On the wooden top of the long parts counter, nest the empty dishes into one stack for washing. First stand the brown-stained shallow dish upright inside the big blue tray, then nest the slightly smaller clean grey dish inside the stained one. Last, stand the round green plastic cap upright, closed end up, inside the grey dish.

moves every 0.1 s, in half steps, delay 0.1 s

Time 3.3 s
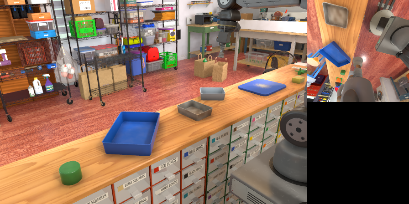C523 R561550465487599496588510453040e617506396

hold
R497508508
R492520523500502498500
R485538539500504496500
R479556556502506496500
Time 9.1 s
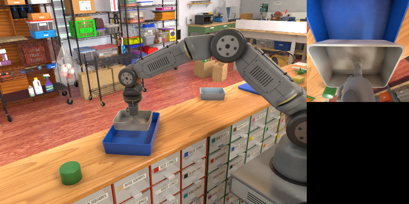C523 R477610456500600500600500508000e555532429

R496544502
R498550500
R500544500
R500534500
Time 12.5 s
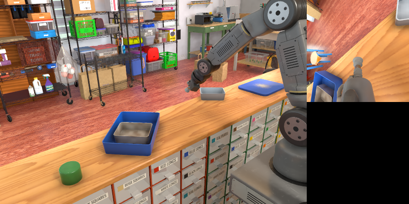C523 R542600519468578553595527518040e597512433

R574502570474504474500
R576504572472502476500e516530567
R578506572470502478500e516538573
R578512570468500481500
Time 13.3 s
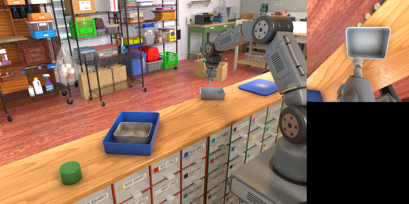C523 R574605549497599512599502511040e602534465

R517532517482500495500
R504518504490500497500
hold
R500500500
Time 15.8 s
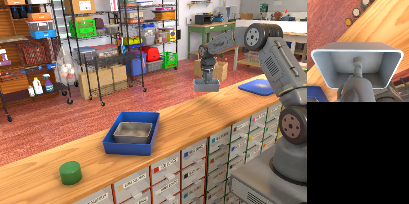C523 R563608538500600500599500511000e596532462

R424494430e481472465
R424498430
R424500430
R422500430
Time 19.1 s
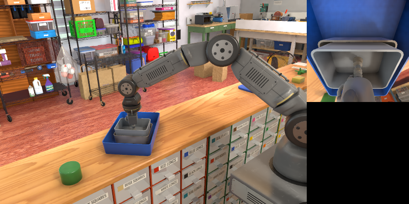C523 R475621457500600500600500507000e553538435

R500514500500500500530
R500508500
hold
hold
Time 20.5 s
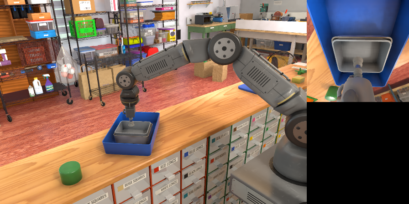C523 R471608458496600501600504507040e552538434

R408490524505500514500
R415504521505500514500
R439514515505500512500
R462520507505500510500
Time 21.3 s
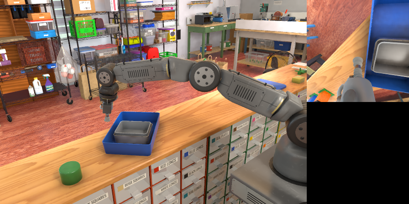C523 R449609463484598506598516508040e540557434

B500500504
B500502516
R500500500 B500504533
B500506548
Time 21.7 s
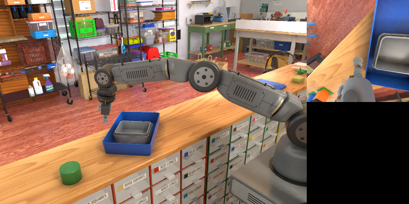C523 R445608454483598505598516513040e537557429

B500507559
B501507564
B501507563
B501507557
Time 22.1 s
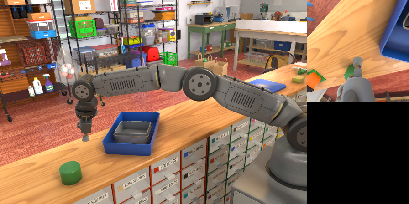C523 R433609418483598502594516531040e529557411

B502505546
B501503532
B500502515
hold
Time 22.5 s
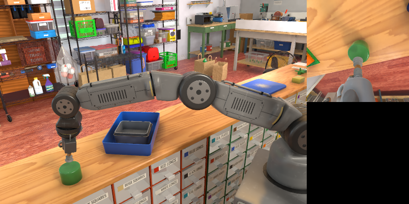C523 R430608398483598501590516541040e526557401

hold
hold
hold
hold
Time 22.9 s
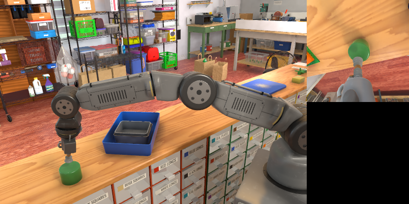C523 R430608398483598500590516541040e526557401

R498510504500500498460
R497520506
R495526506
R496526504
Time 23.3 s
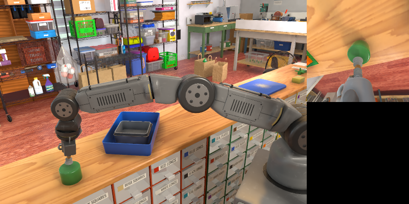C523 R429612399484599500590515541040e524560401

R498520502
R500516500
hold
hold
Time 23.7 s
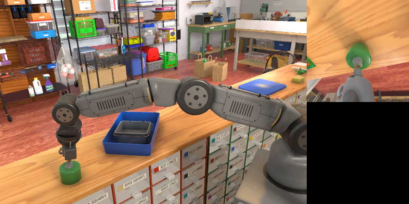C523 R429615399483599500590515541000e524561402

R500506500
hold
R500502500
R500486500
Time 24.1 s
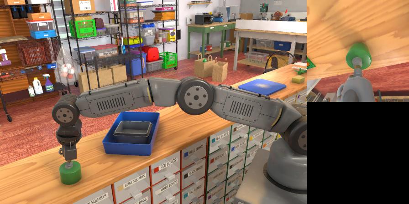C523 R429615399484599500590515541000e524561402

R502464504
R513438515
R527426532500500498500
R544436553
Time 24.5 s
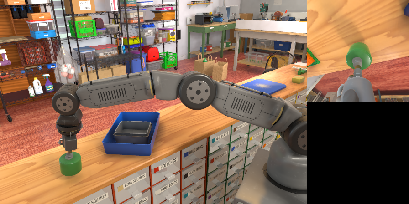C523 R432603403484599500590515541000e527554403

R556458568500500496500
R562474575
R563486577500500496500
R565494577500500496500
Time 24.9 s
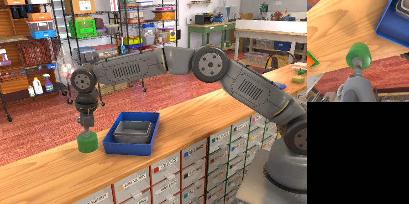C523 R445597419486599500590513541000e538538412

R565500579500500496500
R563500579
R563500577500498496500
R565500577
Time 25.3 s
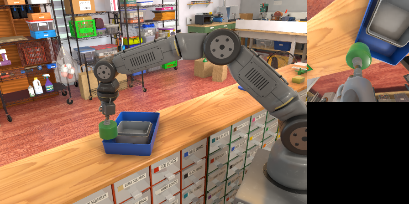C523 R459597437488599500590510542000e548530419

R563500577500500496500
R558502573
R553508564500500496500
R538512545e520496522
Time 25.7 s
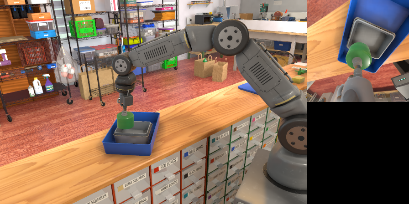C523 R472597453491600500590508542000e556526424

R522516528
R509512513
hold
hold
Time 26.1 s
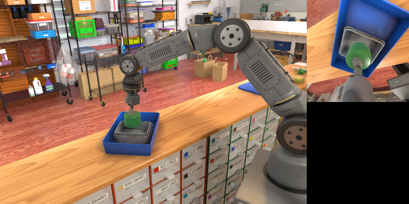C523 R475600457491600500590508542000e557526427

R504520506
R507540511
R505548510
R502546502
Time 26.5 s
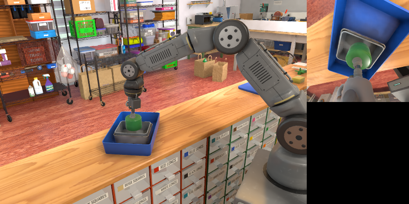C523 R476607458492600500591508542000e556527428

R500534498
R500522500500500500530
R500512500
hold
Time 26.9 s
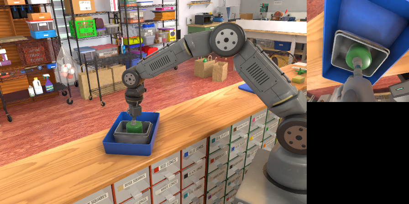C523 R476612458492600500591508542000e555529429

hold
hold
hold
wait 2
R500484500501500490500
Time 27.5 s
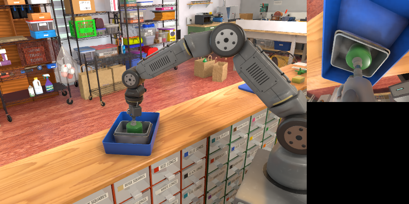C523 R476612458492600500591508542040e555529429

R500464500503500484500
R502442498506500502500
R508422497512500523500
R514410495517500533500
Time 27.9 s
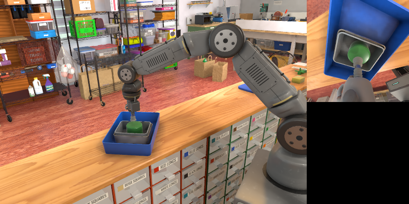C523 R476603458493600503591505542040e559524425

R515414491517500533500
R519422490517500533500
R521432490517500533500
R519452490515500531500
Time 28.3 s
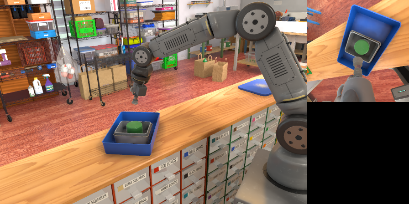C523 R479586457471594515588521543040e571514417

R513470493512500525500
R508486495507500513500
R502496498502500504500
hold
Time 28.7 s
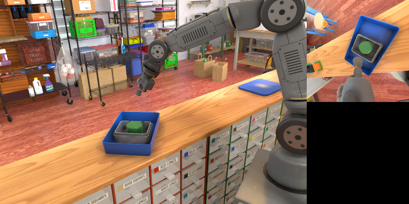C523 R483578455454586523583532546040e582509410

hold
hold
hold
hold
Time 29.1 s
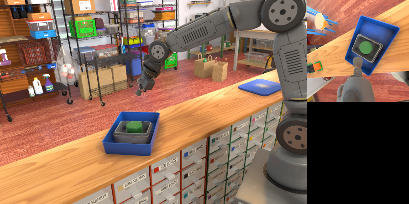C523 R482578455454586523583532546040e582509410

hold
hold
hold
hold
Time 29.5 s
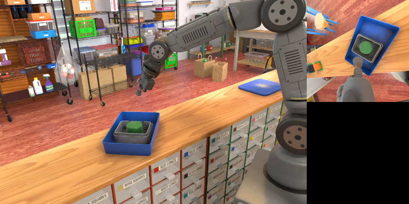C523 R482578455454586523583532546040e582509410

done
